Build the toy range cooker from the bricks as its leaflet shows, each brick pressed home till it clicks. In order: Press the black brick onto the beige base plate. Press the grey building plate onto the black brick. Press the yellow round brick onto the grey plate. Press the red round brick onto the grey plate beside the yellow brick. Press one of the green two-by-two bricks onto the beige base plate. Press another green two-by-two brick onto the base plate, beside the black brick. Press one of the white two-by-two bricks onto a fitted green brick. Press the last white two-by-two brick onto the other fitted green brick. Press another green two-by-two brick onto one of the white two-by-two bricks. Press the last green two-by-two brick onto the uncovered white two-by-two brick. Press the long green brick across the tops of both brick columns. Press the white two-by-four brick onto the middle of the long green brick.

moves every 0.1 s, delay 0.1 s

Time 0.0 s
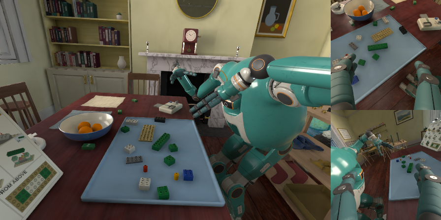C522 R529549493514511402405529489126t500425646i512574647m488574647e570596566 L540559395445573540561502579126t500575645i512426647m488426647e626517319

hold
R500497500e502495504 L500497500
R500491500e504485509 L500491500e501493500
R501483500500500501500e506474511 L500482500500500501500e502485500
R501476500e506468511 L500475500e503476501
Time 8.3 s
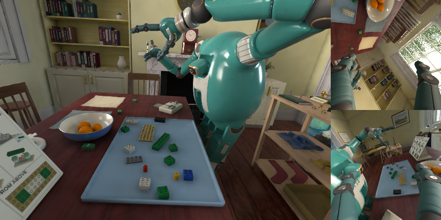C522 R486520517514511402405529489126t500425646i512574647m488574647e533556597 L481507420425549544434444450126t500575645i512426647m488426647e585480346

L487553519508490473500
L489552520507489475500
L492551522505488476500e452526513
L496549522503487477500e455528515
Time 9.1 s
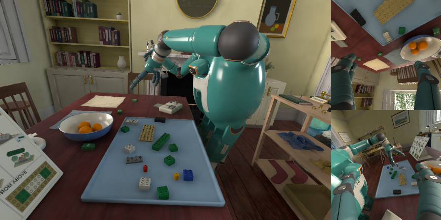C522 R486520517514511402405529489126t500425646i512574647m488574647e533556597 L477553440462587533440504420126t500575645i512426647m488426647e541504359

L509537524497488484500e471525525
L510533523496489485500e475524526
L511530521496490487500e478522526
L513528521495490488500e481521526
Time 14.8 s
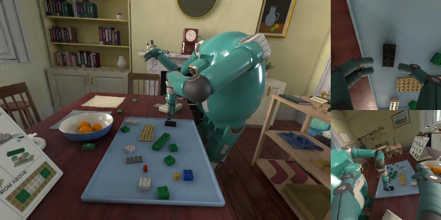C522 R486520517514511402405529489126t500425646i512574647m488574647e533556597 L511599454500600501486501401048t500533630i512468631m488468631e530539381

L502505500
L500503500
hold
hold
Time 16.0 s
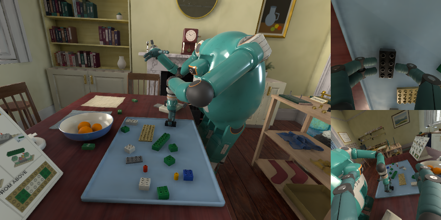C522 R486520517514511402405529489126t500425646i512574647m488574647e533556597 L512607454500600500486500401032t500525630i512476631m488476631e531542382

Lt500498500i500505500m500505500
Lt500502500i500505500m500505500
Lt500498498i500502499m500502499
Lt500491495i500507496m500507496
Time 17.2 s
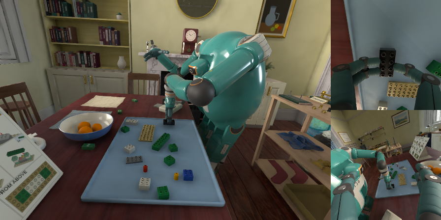C522 R486520517514511402405529489126t500425646i512574647m488574647e533556597 L508602450500600500509500400024t500523630i512481631m488481631e532541380

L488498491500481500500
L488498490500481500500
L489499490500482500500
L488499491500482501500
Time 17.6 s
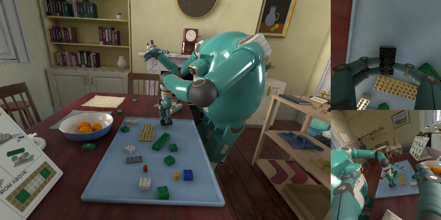C522 R486520517514511402405529489126t500425646i512574647m488574647e533556597 L503601446500600500536500407024t500523630i512482631m488482631e534541378

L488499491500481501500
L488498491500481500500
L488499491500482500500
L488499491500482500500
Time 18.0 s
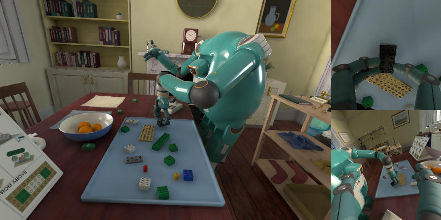C522 R486520517514511402405529489126t500425646i512574647m488574647e533556597 L498601443500600500558500418024t500523630i512482631m488481631e534542378

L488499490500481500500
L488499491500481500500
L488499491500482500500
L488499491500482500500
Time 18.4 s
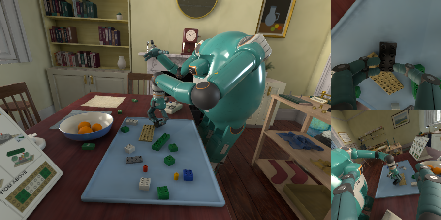C522 R486520517514511402405529489126t500425646i512574647m488574647e533556597 L492601438500600500580500440024t500523630i512482631m488481631e535543377

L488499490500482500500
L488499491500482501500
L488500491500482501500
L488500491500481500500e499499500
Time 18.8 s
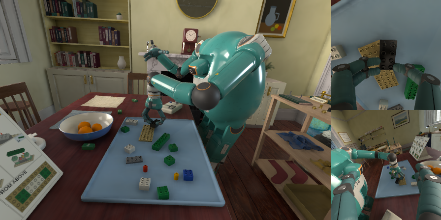C522 R486520517514511402405529489126t500425646i512574647m488574647e533556597 L487600434500600500593500464024t500523630i512482631m488481631e536543377

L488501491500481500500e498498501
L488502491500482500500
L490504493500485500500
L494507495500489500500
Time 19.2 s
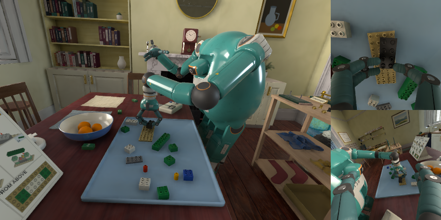C522 R486520517514511402405529489126t500425646i512574647m488574647e533556597 L482601430500600500600500491024t500523630i512481631m488481631e535543378

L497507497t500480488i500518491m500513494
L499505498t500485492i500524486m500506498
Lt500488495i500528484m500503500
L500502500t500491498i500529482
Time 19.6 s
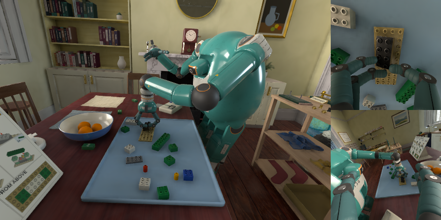C522 R486520517514511402405529489126t500425646i512574647m488574647e533556597 L481603429500600500600500498011t500514625i512474636m488497624e535544378

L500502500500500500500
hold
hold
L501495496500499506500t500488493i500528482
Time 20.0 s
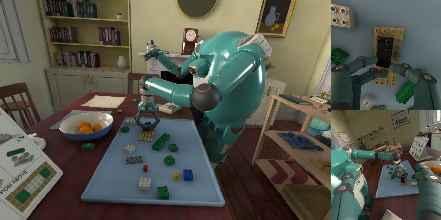C522 R486520517514511402405529489126t500425646i512574647m488574647e533556597 L481603429500600500600500498012t500517629i512476635m488498624e536544378

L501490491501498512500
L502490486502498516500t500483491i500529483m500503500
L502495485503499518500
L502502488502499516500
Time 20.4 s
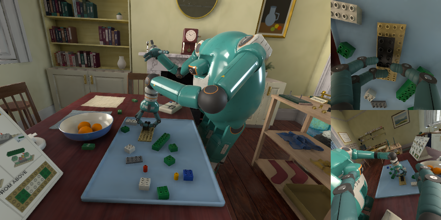C522 R486520517514511402405529489126t500425646i512574647m488574647e533556597 L481600425482598502598518501012t500518630i512477634m488499625e545545369

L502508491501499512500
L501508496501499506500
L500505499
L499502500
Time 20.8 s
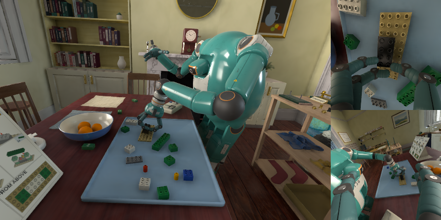C522 R486520517514511402405529489126t500425646i512574647m488574647e533556597 L481602422467595503595532502011t500518631i512477634m488501624e551547366

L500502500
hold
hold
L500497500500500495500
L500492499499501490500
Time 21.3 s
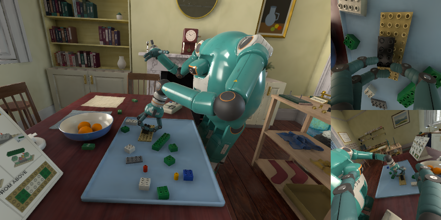C522 R486520517514511402405529489126t500425646i512574647m488574647e533556597 L481602422468595503595532502011t500518631i512477634m488501624e550546366

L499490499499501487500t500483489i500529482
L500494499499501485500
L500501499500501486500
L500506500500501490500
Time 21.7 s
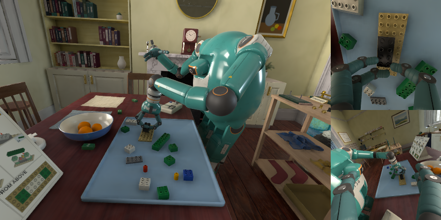C522 R486520517514511402405529489126t500425646i512574647m488574647e533556597 L481600421485599503599515501011t500518632i512477634m488501624e545543369

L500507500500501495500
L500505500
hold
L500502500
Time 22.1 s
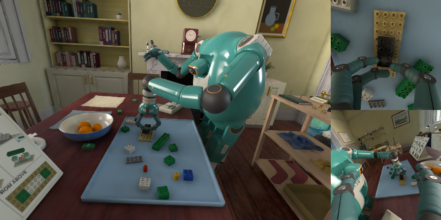C522 R486520517514511402405529489126t500425646i512574647m488574647e533556597 L482602421494600503600506500011t500518632i512477634m488501624e542543371

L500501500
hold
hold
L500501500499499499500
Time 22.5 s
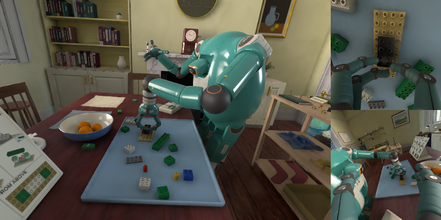C522 R486520517514511402405529489126t500425646i512574647m488574647e533556597 L482602421494600503600506500011t500518632i512477634m488501624e542543371

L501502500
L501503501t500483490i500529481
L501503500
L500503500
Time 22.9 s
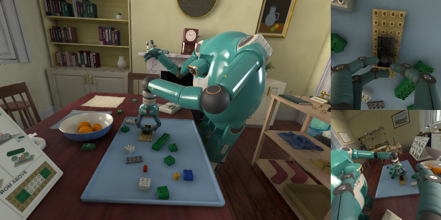C522 R486520517514511402405529489126t500425646i512574647m488574647e533556597 L482603422495600502600505500011t500518632i512477634m488501624e541544372

L500504500
L500504500
hold
hold
L500502500t500491495i500516492
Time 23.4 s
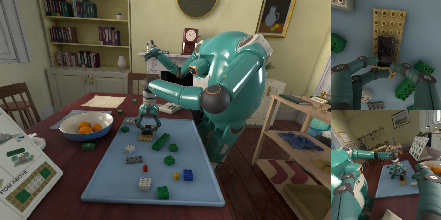C522 R486520517514511402405529489126t500425646i512574647m488574647e533556597 L482603421495600502600505500011t500518632i512477634m488501624e542544372

L500501500t500499500i500501500
Lt500502500i500499500m500498500
Lt500503500i500497500m500497500
L500500500t500505500i500495500m500495501
Lt500507499i500492499m500486503
Lt500512499i500488500m500477504
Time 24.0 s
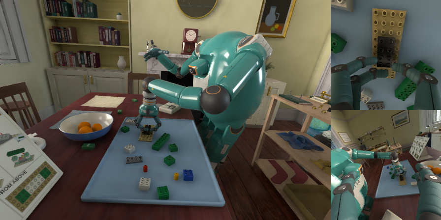C522 R486520517514511402405529489126t500425646i512574647m488574647e533556597 L482603422495600502600505500021t500522632i512473634m488495625e541544372

Lt500509499i500494497m500478504
Li500499498m500483504
Lt500501500i500504498m500491502
Lm500495501
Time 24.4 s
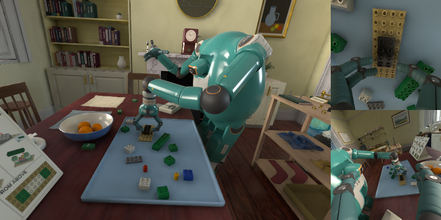C522 R486520517514511402405529489126t500425646i512574647m488574647e533556597 L482603421495600502600505500043t500531631i512468631m488473630e541544372

Lt500499499
hold
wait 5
L499501504500500499500
L498502508500501498500
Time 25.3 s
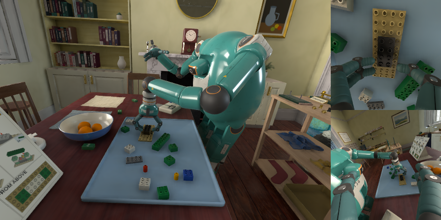C522 R486520517514511402405529489126t500425646i512574647m488574647e533556597 L482603422496600502600504500042t500530630i512471631m488471630e541544372

L498502510499501498500
L498502510499501498500
L498502510499501498500
L498501509499501498500
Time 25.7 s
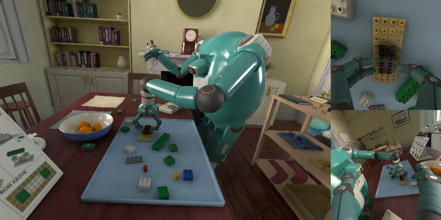C522 R486520517514511402405529489126t500425646i512574647m488574647e533556597 L481604426498600501600502499042t500530630i512471631m488471630e538544375

L499501505499501498500
hold
hold
L500500500
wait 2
L500500500500500501500t500495499i500506499m500505500
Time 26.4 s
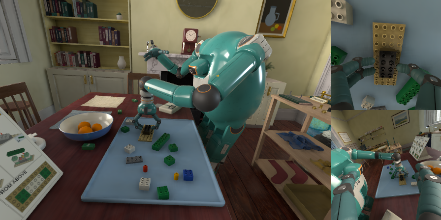C522 R486520517514511402405529489126t500425646i512574647m488574647e533556597 L481605428501600500600499498042t500530630i512471631m488471630e536545378

Lt500495499
L500500500t500495500
Li500505500m500505500
Lt500498500i500505500m500505500
